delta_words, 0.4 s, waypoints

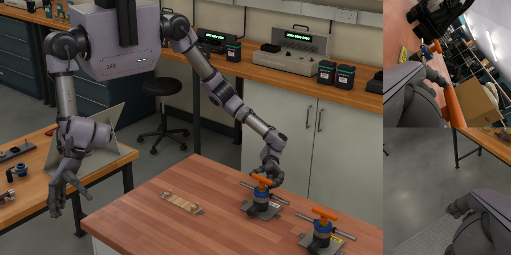R -358 816 1160, 40 73 -56, -89 45 -5, 96, tips 15 -12 123, 26 105 124, 5 106 125, -16 106 122, -40 102 103. L 247 975 1529, -69 -4 -72, -72 -10 69, 58, tips 16 3 125, 25 -96 126, 5 -44 63, -12 -42 56, -28 -40 51. Base. Camera 2024, -1 44 90, 100 2 0

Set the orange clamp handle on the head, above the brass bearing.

R right 0 L right 1 down 1 near 1 cw 6 close 15t502478501i498520501m500500500r500500500l500500500 B500500500
